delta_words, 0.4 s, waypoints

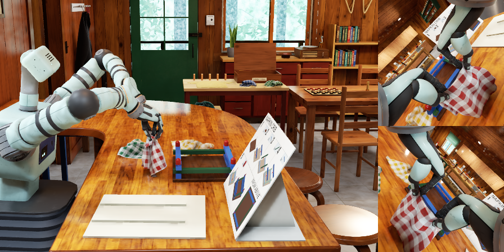R -137 478 1721, 7 99 10, 95 -10 31, 1, tips 13 32 105, 19 42 105, 4 48 104. L -140 479 1799, 7 99 -10, -97 10 23, 0, tips 13 -33 104, 18 -43 106, 3 -48 104. Base. Camera 1626, 0 24 97, 100 0 0

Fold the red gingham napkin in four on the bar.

R near 1 tipaway 0 close 1t504529486i496479489m500495498 L right 0 tipaway 0t503473486i497521489m500505498 B500500500
